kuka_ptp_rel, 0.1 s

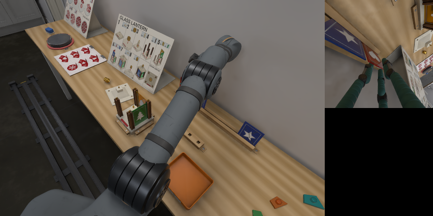R joints 26 -8 69 36 9 83 -108, 777 -104 905, 30 44 -85, -83 56 0, 30. Torso joints 731. Base. Camera 81 -139 1490, 64 14 -76, 24 -97 2

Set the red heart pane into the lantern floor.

PTP_REL {A1 0.06, A2 -0.08, A3 -0.06, A4 0.24, A5 0.13, A6 -0.21, A7 -0.02}
GRIP(0.3)
